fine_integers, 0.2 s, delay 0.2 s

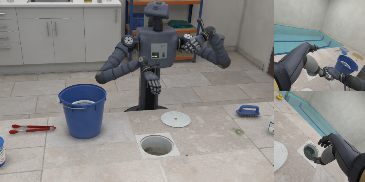R 520 -119 248, 35 7 -93, 89 27 36, 52, tips 15 13 125, 21 80 126, 4 80 125, -13 81 122, -28 83 109. L 503 50 531, -3 -85 -53, -96 18 -24, 96, tips 15 12 123, 21 -106 124, 4 -106 125, -13 -107 122, -28 -104 102. Camera 2208 -598 1140, -87 18 -45, 19 98 3
52016,-11881,24801,17200,22973,3935,5247,1540,1296,12451,2103,8050,12578,356,8036,12528,-1251,8091,12150,-2778,8284,10899,50340,4986,53109,13694,-18798,10171,9600,1503,1195,12310,2112,-10563,12425,396,-10616,12531,-1257,-10691,12154,-2815,-10436,10223

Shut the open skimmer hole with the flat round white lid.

48280,-6548,17258,17155,24350,2616,5211,1546,1305,12452,2100,8063,12578,361,7997,12582,-1244,8051,12142,-2781,8286,10897,50345,4978,53120,13692,-18794,10177,9600,1502,1195,12310,2112,-10562,12425,396,-10616,12531,-1257,-10692,12153,-2815,-10436,10223
